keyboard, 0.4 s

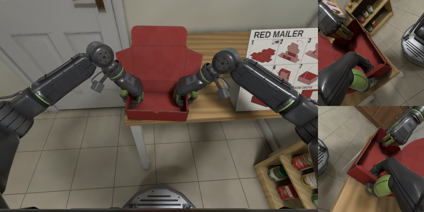R 104 490 369, 7 100 5, -100 6 4, 5, tips 16 37 124, 23 57 124, 7 56 124, -10 44 56, -22 41 51. L -112 491 369, -21 98 2, -98 -21 7, 4, tips 15 -35 124, 23 -54 124, 6 -54 123, -10 -43 56, -22 -42 51. Base. Head 0 54. Camera 1332, 0 81 58, 100 0 0

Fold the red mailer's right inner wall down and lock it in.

R> r2 e11 x5 L> d6 r2 w42 e11 x4 thumb 0 2 1 index 1 -2 0 middle 0 -1 1
